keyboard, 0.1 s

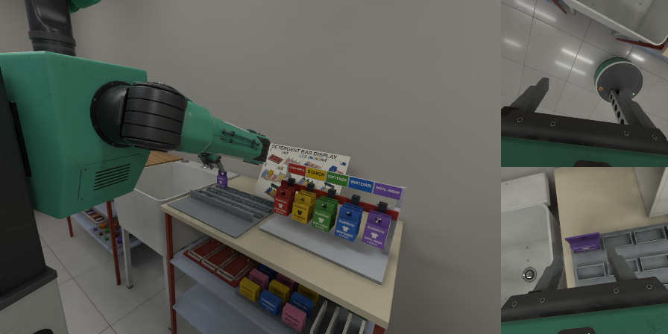R -159 350 1148, 34 82 47, 81 0 -59, 70. L -753 106 1043, 0 100 0, 92 0 -38, 110. Base. Camera 481, 2 28 96, 100 -6 0

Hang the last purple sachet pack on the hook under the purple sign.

R> d1 f4 w2
